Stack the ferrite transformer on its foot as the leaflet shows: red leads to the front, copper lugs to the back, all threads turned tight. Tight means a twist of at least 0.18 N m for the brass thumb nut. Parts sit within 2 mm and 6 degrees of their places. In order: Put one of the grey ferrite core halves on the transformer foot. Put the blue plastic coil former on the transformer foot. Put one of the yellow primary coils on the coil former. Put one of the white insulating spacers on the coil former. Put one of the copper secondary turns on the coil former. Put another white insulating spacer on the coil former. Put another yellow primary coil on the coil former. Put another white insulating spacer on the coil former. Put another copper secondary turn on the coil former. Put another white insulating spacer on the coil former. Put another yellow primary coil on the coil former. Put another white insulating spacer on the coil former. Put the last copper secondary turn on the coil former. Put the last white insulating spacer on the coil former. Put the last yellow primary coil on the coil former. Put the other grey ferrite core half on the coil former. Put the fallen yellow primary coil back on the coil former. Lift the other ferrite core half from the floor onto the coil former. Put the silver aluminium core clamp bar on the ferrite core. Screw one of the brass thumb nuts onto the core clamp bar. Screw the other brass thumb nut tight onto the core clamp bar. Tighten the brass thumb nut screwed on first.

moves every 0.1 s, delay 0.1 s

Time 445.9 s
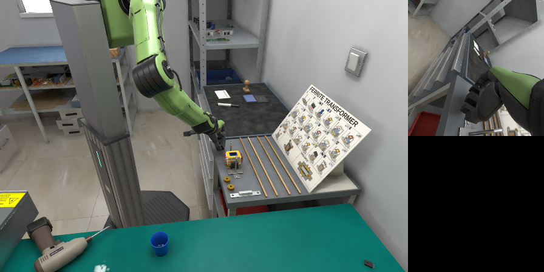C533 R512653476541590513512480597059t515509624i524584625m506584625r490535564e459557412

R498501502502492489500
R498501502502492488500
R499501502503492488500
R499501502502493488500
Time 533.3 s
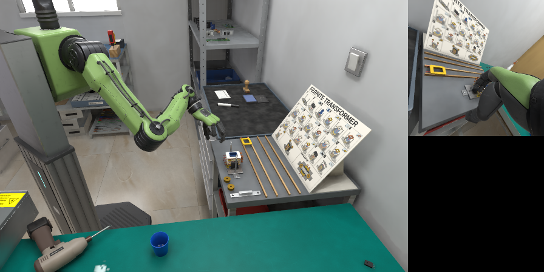C533 R505647483519597486581477446058t515510625i523583626m506584626r490540566e452613433

B500500551
B500500541
B500500529
R499500499 B500500516
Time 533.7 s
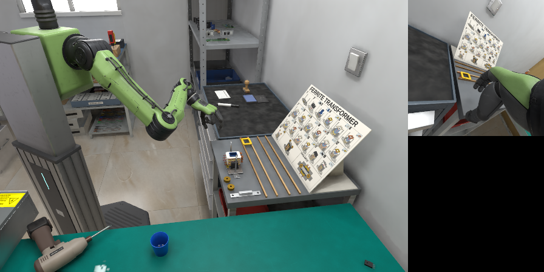C533 R503647502520597489587477457058t515510625i523583626m506584626r490540566e457613446

hold
R500500499
hold
hold
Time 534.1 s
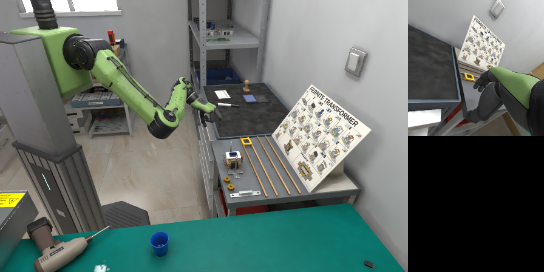C533 R503647503521597489588477458058t515510625i523583626m506584626r490540566e457612446

hold
R507501497500504499500
R516503494501509498500
R523504493502514498500
R525505492503518498500
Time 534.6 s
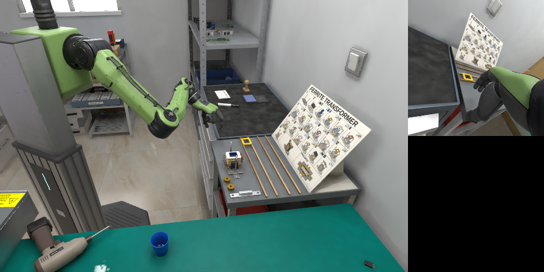C533 R507648502521597488583476450058t515510625i523583626m506584626r490540566e458613449

R527505490503522498500
R529505489504524498500
R531505488504525498500
R531504488504525499500
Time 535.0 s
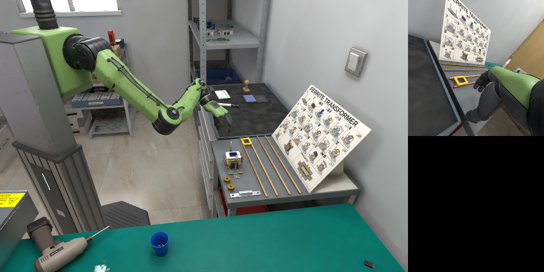C533 R520651498519597487561478424058t515510625i523583626m506584626r490540566e461613459

R529504489503524503500
R526504490503523506500
R525503491504521507500
R524503491505518507500
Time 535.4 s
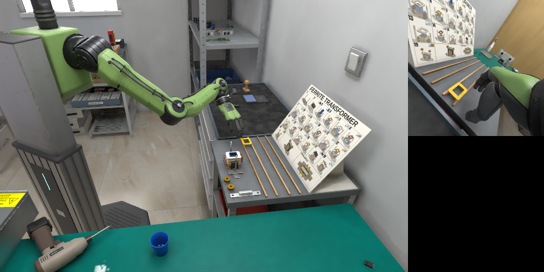C533 R532653493508599487531485406058t515510625i523583626m506584626r490540566e466609475

R522503491506514505500
R518502491506509503500
R513501493505505502500
R509501496504503501500
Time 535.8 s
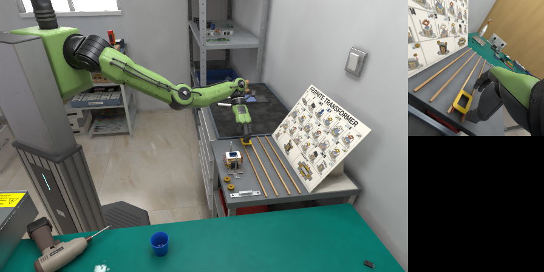C533 R540654490498600495514495401058t515510625i523583626m506584626r490540566e471600484

R505501498
R503500499
hold
hold
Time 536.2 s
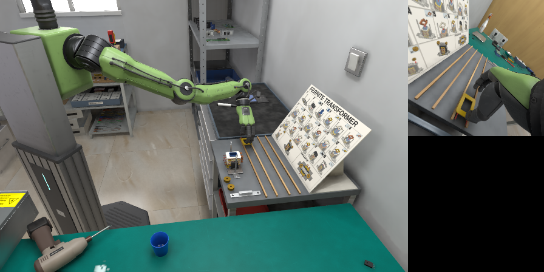C533 R542655489498600498512498401058t515510625i523583626m506584626r490540566e472599485

hold
R500503504500500497500
R501507507501500495500
R500511506501499495500
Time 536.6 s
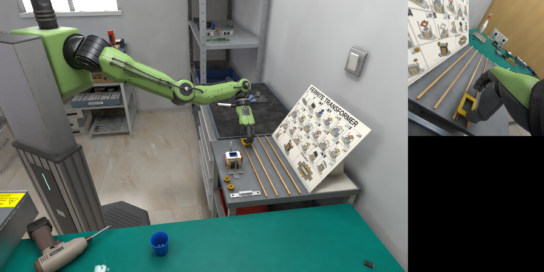C533 R542656490502600498512498401058t515510625i523583626m506584626r490540566e471600485

R500512503
R499512501501500498500
R500510501500500498500
R500506501500500498500
